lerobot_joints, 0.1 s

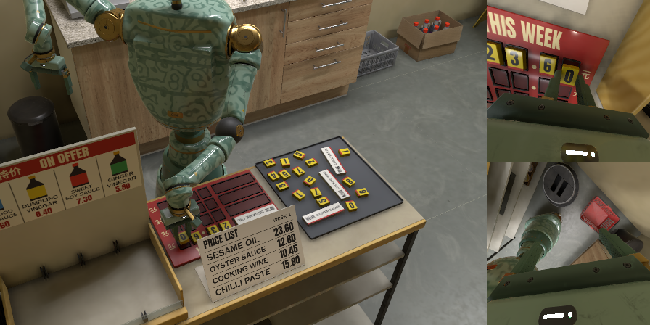R joints 22 125 -21 138 -89 77 -170, 273 -389 1100, 0 0 -100, 0 -100 0, 110. L joints 57 4 -32 47 64 -114 98, 591 164 855, -1 1 -100, 65 -76 -1, 29. Torso joints 369. Base. Camera 1574 554 2140, -72 -15 -68, -22 97 3
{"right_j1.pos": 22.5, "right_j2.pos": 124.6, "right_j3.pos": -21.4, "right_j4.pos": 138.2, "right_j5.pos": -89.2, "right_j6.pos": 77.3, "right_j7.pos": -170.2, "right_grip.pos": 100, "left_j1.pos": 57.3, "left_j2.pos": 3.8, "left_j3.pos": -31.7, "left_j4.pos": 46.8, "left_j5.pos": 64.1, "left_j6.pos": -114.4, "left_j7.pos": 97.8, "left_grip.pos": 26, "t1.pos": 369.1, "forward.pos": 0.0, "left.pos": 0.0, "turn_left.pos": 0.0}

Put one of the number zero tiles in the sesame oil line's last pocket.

{"right_j1.pos": 22.5, "right_j2.pos": 124.6, "right_j3.pos": -21.4, "right_j4.pos": 138.2, "right_j5.pos": -89.2, "right_j6.pos": 77.3, "right_j7.pos": -170.3, "right_grip.pos": 100, "left_j1.pos": 57.4, "left_j2.pos": 3.6, "left_j3.pos": -32.2, "left_j4.pos": 45.3, "left_j5.pos": 63.0, "left_j6.pos": -112.0, "left_j7.pos": 96.1, "left_grip.pos": 0, "t1.pos": 369.0, "forward.pos": 0.2, "left.pos": -0.1, "turn_left.pos": 0.0}
